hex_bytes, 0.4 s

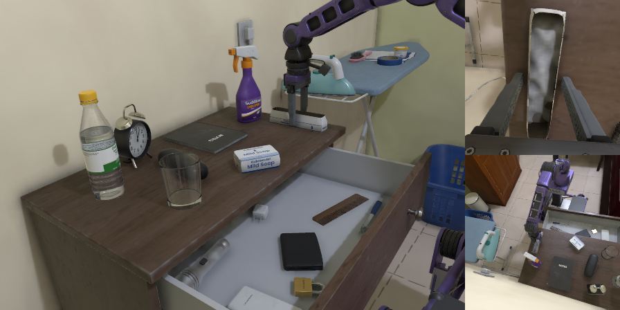R 176 386 1100, 1 100 0, -63 1 -77, 55. Camera 1271, -3 41 91, 100 6 0

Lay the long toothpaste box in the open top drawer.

7FE80081280080080066A
